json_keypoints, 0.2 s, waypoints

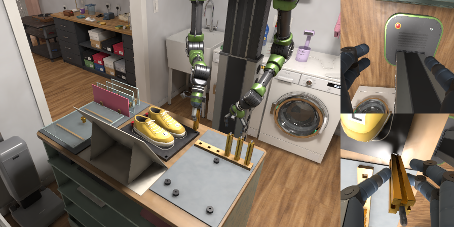R 420 6 980, -6 -2 -100, -95 -30 6, 21, tips 0 -17 145, 12 27 146, -12 15 146. L 186 141 827, 0 0 -100, 0 -100 0, 83, tips 0 51 145, 12 -49 147, -12 -50 146. Base. Camera 1414 562 1748, -67 -49 -55, -59 81 0
{"right": {"points": [426.9, 7.9, 1099.8, 439.5, 11.5, 978.8, 400.7, -0.5, 981.3], "thumb": [0.0, -16.9, 145.2], "index": [11.5, 26.8, 146.3], "middle": [-11.5, 14.9, 145.9]}, "left": {"points": [186.3, 141.0, 947.0, 185.8, 89.6, 826.9, 185.8, 193.0, 827.1], "thumb": [0.0, 51.0, 145.1], "index": [11.5, -49.4, 146.6], "middle": [-11.5, -49.5, 146.4]}, "base": [0.0, 0.0, 0.000]}

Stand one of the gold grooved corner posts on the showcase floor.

{"right": {"points": [427.9, 6.4, 1098.4, 431.5, 9.6, 977.8, 406.6, 2.2, 979.6], "thumb": [0.0, -9.8, 142.6], "index": [11.5, 27.1, 146.3], "middle": [-11.5, 5.3, 142.5]}, "left": {"points": [186.2, 141.0, 947.0, 185.8, 89.6, 826.8, 185.8, 193.1, 827.1], "thumb": [0.0, 51.3, 145.1], "index": [11.5, -49.3, 146.5], "middle": [-11.5, -49.6, 146.2]}}
